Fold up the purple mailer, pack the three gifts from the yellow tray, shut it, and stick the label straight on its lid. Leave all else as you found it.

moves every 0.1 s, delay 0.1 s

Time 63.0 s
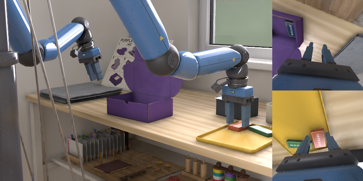C511 R580595592504600504438500579054e513532542 L453568683526596509427514567032e403532609

R500507499
R500503500
R500501500
hold
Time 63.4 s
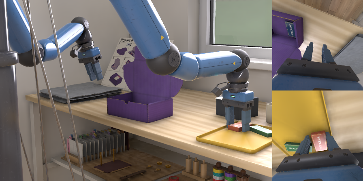C511 R580598591504600503438500579054e514531542 L453568683526596509427514567032e403532609

hold
R500500500500500500497
R500500500500500500496
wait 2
R500499500500500500497
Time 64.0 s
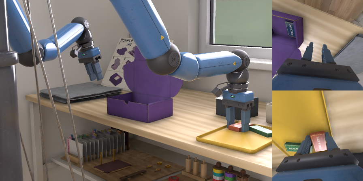C511 R580598591504600503438500579050e514531542 L453568683526596509427514567032e403532609

hold
R500500500500500500497
hold
R500500500500500500497
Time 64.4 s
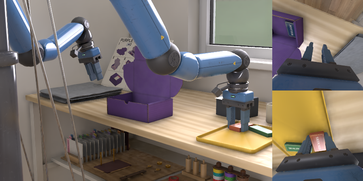C511 R580598591504600503438500579045e514531542 L453568683526596509427514567032e403532609

hold
R499491500
R499475500
R492462503
R479457508500499500500
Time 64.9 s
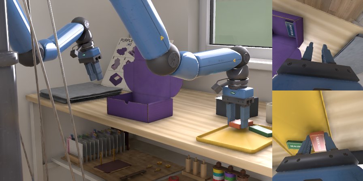C511 R580595591504600503438500579044e514531542 L453568683526596509427514567032e403532609

R465465514500498500500
R454479520500497500500
R448489522500497500500
R446493523500497500500
